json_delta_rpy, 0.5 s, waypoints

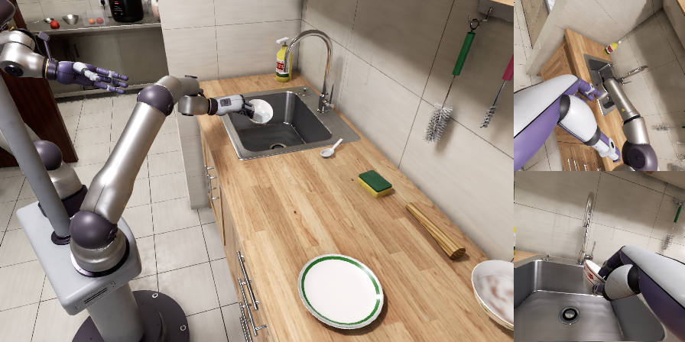R 719 -13 75, 67 2 -74, 59 -61 52, 0, tips 17 50 136, 24 64 138, 5 62 138, -14 71 133. L 263 84 311, 47 -87 -17, -75 -49 44, 106, tips 17 12 136, 28 -115 137, 6 -116 138, -18 -116 134. Camera -81 -943 738, 54 58 -62, 74 -68 1

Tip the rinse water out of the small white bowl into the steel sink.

{"right": {"position": {"x": 4.2, "y": 5.9, "z": 7.5}, "rotation": {"roll": 19.2, "pitch": -6.5, "yaw": -6.3}, "thumb": {"thumb_x": 3.5, "thumb_y": 30.6, "thumb_z": -16.2}, "index": {"index_x": -2.0, "index_y": -20.0, "index_z": -8.3}, "middle": {"middle_x": 0.0, "middle_y": -9.4, "middle_z": -4.7}, "ring": {"ring_x": -0.2, "ring_y": -1.6, "ring_z": -0.6}}}
